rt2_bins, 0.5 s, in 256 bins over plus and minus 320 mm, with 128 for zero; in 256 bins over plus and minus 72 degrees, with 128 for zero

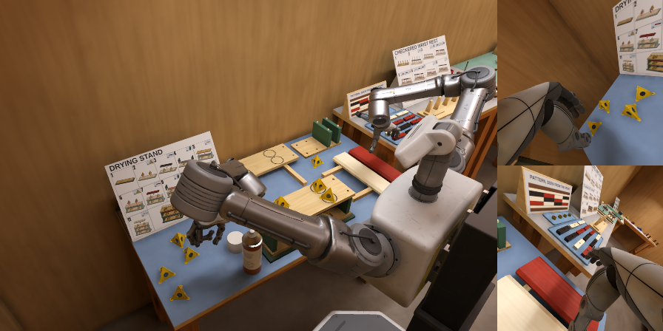R 422 -536 152, 0 0 -100, -3 -100 0, 104, tips 6 -34 118, 25 136 118, 6 136 119, -11 137 114. L 504 351 183, 1 19 -98, -54 -83 -16, 39, tips 14 -23 134, 25 -79 135, 7 -79 135, -10 -43 71. Base. Camera -141 785 1085, 57 -54 -62, -69 -72 -1

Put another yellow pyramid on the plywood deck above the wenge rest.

0 128 128 128 128 128 128 0 128 128 128 128 128 128 128 128 128 128 128 128 131 169 101 128 128 167 158 128 128 128 128 128 128 128 128 128 128 128 128 128 128 128
